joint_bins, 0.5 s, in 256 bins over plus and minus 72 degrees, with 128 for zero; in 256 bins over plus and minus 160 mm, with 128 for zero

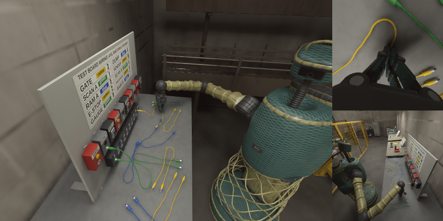R joints 141 104 52 109 -97 -105 -76, 493 -713 22, 0 0 -100, -99 10 0, 4. Torso joints 487. Base. Camera 969 321 831, -37 -72 -58, -90 44 2

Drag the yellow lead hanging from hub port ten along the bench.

128 128 128 128 128 128 128 1 128 128 128 128
